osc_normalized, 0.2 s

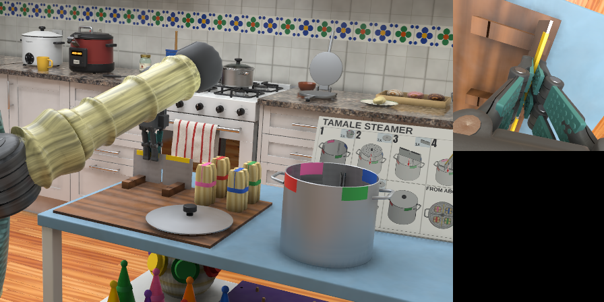R 814 132 99, 0 -1 -100, 97 23 -1, 2. Camera -543 -1225 566, 77 60 -23, 63 -78 5

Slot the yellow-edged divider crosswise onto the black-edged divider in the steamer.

[0.000, -0.004, 0.087, 0.000, 0.000, 0.000, 1.00]
